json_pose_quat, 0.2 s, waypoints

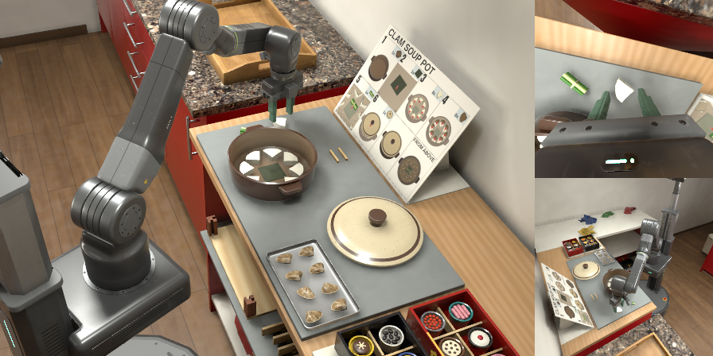R 687 112 56, 0 0 -100, 100 -8 0, 50. Base. Camera -408 -944 1179, 52 53 -67, 72 -69 2
{"arm": {"position": [0.687, 0.112, 0.056], "rotation": [0.001, 0.735, 0.678, -0.002], "gripper": 0.050}, "base": [0.000, 0.000, 0.000]}

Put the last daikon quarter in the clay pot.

{"arm": {"position": [0.687, 0.111, 0.036], "rotation": [0.001, 0.732, 0.681, -0.002]}}
